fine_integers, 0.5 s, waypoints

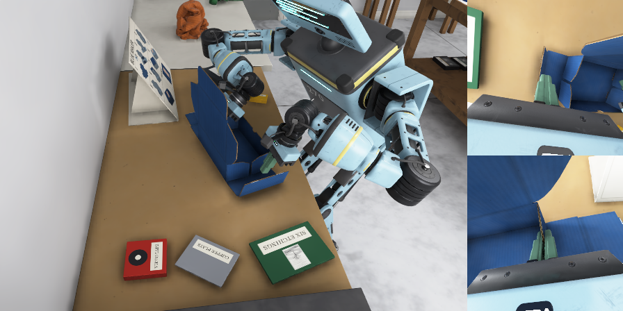R 514 -136 47, 76 -3 -64, -4 -100 0, 3. L 516 215 123, 30 -20 -93, -9 -98 19, 0. Base. Camera 992 829 841, -39 -65 -66, -87 49 3
51392,-13603,4650,28352,-657,13177,258,51582,21455,12319,29059,-879,4592,0,0,0,0

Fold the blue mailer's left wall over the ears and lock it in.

51513,-13599,3538,28347,-652,13037,359,52307,22996,2368,27813,-687,1692,0,-4,-6,0
